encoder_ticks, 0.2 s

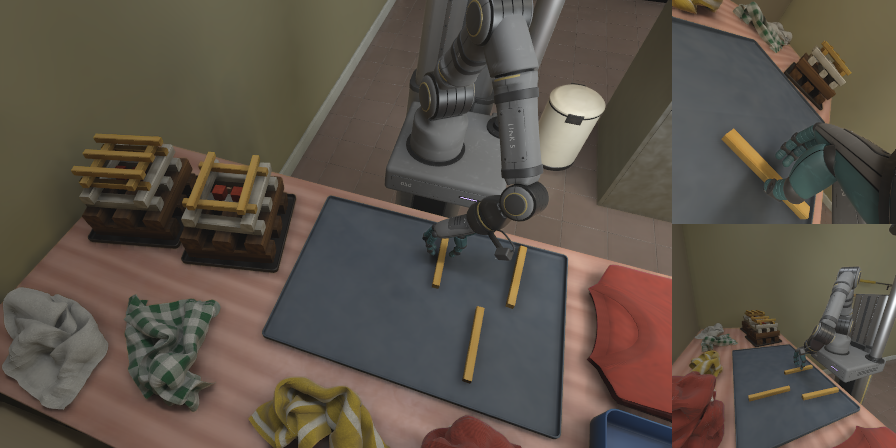R joints -33 19 -1 119 -34 67 141, 373 81 36, 0 0 -100, 3 -100 0, 27, tips 12 20 104, 18 59 106, 3 59 106. Torso joints 536. Base. Camera 904 56 790, -56 -23 -80, -34 94 -3
1676,2266,2040,3403,1658,2806,3651,27,12,20,104,18,59,106,3,59,106,536,0,0,2048

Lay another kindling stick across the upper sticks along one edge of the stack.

1674,2294,2038,3404,1652,2781,3668,23,13,23,104,18,55,106,3,56,106,536,0,0,2048
